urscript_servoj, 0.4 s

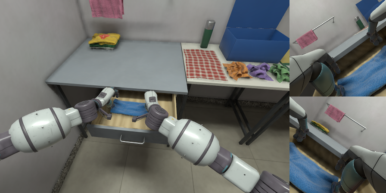R joints 66 23 -62 98 -16 -59 66, 804 52 726, 49 6 -87, 86 13 49, 40, tips 21 28 153, 30 88 155, 5 89 154. L joints 62 54 -57 103 -7 -35 72, 805 271 726, 49 -6 -87, -86 13 -50, 40, tips 21 -27 153, 30 -88 154, 6 -88 155. Torso joints 401. Base. Head 7 45. Camera 229 10 1354, 71 9 -70, 12 -99 0
servoj([1.1520, 0.3998, -1.0900, 1.7165, -0.2809, -1.0320, 1.1595]) # right
rq_move(169) # right
set_thumb([0.021, 0.028, 0.153]) # right
set_index([0.030, 0.088, 0.155]) # right
set_middle([0.005, 0.089, 0.154]) # right
servoj([1.0812, 0.9512, -0.9880, 1.7953, -0.1159, -0.6103, 1.2625]) # left
rq_move(168) # left
set_thumb([0.021, -0.027, 0.153]) # left
set_index([0.030, -0.088, 0.154]) # left
set_middle([0.006, -0.088, 0.155]) # left
set_torso([0.401])
set_base([0.000, 0.000, 0.0000])
set_head([0.1211, 0.7787])

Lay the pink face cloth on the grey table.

servoj([1.1552, 0.4090, -1.0799, 1.7671, -0.2600, -1.0717, 1.1349]) # right
rq_move(168) # right
set_thumb([0.021, 0.027, 0.153]) # right
set_middle([0.006, 0.089, 0.154]) # right
servoj([1.0887, 0.9800, -0.9836, 1.8456, -0.0832, -0.6383, 1.2484]) # left
set_middle([0.006, -0.089, 0.154]) # left
